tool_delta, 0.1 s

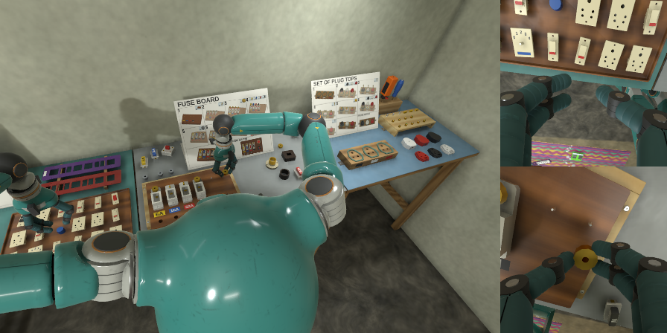R -55 769 701, 1 100 0, 70 -1 71, 16, tips 0 -17 145, 12 16 146, -12 16 146. L -518 683 393, 0 100 0, 90 0 43, 25, tips 0 22 145, 12 -21 146, -12 -21 146. Base. Camera 856, 4 72 69, 100 -6 0

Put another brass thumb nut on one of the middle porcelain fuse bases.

R530450496500501506485t500509497i500492497m500494498 L500500500500500500501t500500500i500500500m500500500 B500500500
